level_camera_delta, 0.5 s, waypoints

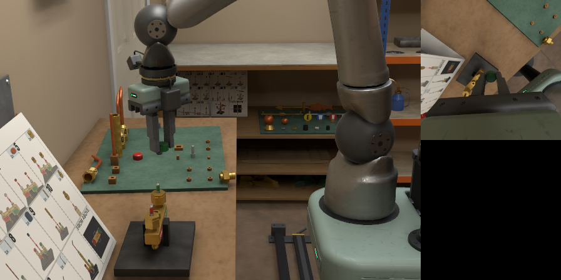R -100 370 992, 0 100 1, 74 0 67, 24. Base. Camera 549, -1 35 94, 100 2 0

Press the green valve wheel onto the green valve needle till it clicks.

R490534449499498500476
